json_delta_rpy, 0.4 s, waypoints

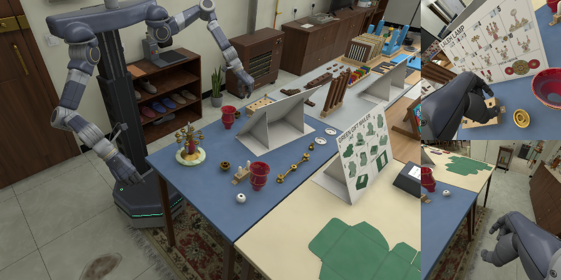R 548 -360 153, 7 40 -91, 98 -20 -1, 24, tips 15 19 124, 15 74 125, 7 44 74, -10 40 66, -21 39 59. L 481 417 158, 0 1 -100, -99 -14 0, 12, tips 16 -28 124, 15 -67 125, 6 -44 74, -10 -40 66, -21 -39 60. Base. Camera 1230 -719 917, -52 58 -63, 75 66 0

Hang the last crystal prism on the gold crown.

{"right": {"position": {"x": -0.2, "y": 0.3, "z": 0.1}, "rotation": {"roll": 0.0, "pitch": -0.1, "yaw": -0.1}, "thumb": {"thumb_x": 0.1, "thumb_y": -0.1, "thumb_z": 0.0}, "index": {"index_x": 0.0, "index_y": 0.6, "index_z": -0.2}, "middle": {"middle_x": 0.0, "middle_y": -0.4, "middle_z": -0.1}, "ring": {"ring_x": 0.0, "ring_y": 0.0, "ring_z": -0.8}, "little": {"little_x": 0.3, "little_y": 0.0, "little_z": 0.1}}, "left": {"position": {"x": 9.1, "y": 144.6, "z": -15.1}, "rotation": {"roll": -0.2, "pitch": 0.2, "yaw": 5.2}, "thumb": {"thumb_x": 0.6, "thumb_y": 0.1, "thumb_z": 0.0}, "index": {"index_x": 0.3, "index_y": 0.5, "index_z": -0.1}, "middle": {"middle_x": 0.4, "middle_y": 0.3, "middle_z": -0.2}, "ring": {"ring_x": -0.1, "ring_y": -0.1, "ring_z": -0.3}, "little": {"little_x": -0.1, "little_y": -0.5, "little_z": -0.4}}, "base": {"forward": -0.2, "left": 0.1, "turn_left": 0.0}}
